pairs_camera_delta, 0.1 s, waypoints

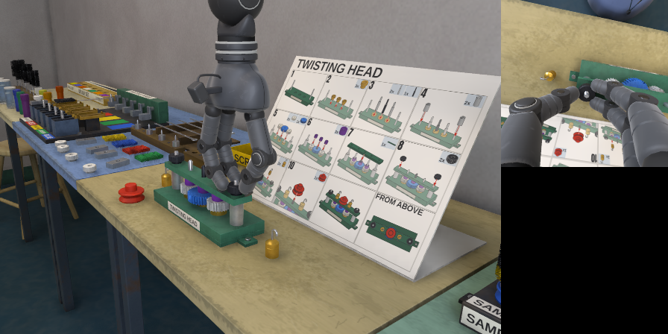R -20 19 699, 0 95 30, -69 -22 69, 16, tips 0 -19 176, 15 19 177, -15 19 177. Base. Camera 334, 0 -95 -31

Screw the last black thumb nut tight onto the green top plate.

position x=+0 y=+0 z=+0 rotation rx=+0.0 ry=+0.1 rz=+0.0 grip=-15 thumb thumb_x=+0 thumb_y=+7 thumb_z=-2 index index_x=+0 index_y=-5 index_z=-1 middle middle_x=+0 middle_y=-5 middle_z=-1 | base forward=+0 left=+0 turn_left=+0.0
